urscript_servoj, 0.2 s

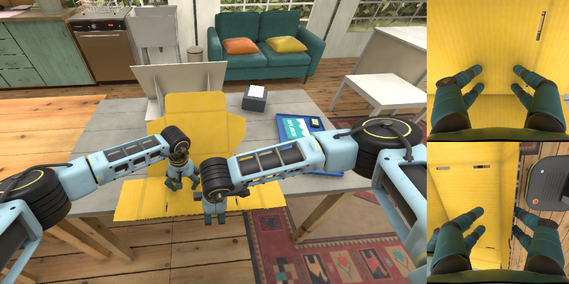R joints 84 26 -106 115 -114 75 95, 385 -31 842, 18 2 -98, -98 2 -18, 45, tips 19 -31 131, 19 30 131, -19 30 131, -19 -31 131. L joints 68 19 -87 74 -109 80 146, 505 62 797, 0 0 -100, 2 100 0, 50, tips 19 33 131, 19 -34 131, -19 -33 131, -19 32 131. Torso joints 688. Base. Head -6 46. Camera 130 -7 1390, 69 -7 -72, -10 -99 0
servoj([1.4627, 0.4456, -1.8506, 2.0000, -1.9847, 1.3084, 1.6595]) # right
rq_move(153) # right
set_thumb([0.019, -0.031, 0.131]) # right
set_index([0.019, 0.030, 0.131]) # right
set_middle([-0.019, 0.030, 0.131]) # right
set_ring([-0.019, -0.031, 0.131]) # right
servoj([1.1880, 0.3237, -1.5226, 1.2984, -1.9046, 1.4030, 2.5489]) # left
rq_move(141) # left
set_thumb([0.019, 0.033, 0.131]) # left
set_index([0.019, -0.034, 0.131]) # left
set_middle([-0.019, -0.033, 0.131]) # left
set_ring([-0.019, 0.032, 0.131]) # left
set_torso([0.688])
set_base([0.000, 0.000, 0.0000])
set_head([-0.1007, 0.8003])

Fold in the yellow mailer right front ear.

servoj([1.4069, 0.8163, -1.8432, 2.0909, -1.8584, 1.0377, 1.3376]) # right
rq_move(152) # right
set_index([0.019, 0.030, 0.130]) # right
set_middle([-0.019, 0.030, 0.130]) # right
set_ring([-0.019, -0.031, 0.132]) # right
servoj([1.1722, 0.3151, -1.5326, 1.2758, -1.9115, 1.3849, 2.5380]) # left
rq_move(125) # left
set_thumb([0.019, 0.035, 0.132]) # left
set_index([0.019, -0.038, 0.132]) # left
set_middle([-0.019, -0.036, 0.132]) # left
set_ring([-0.019, 0.032, 0.132]) # left
set_base([0.000, 0.000, 0.0001])
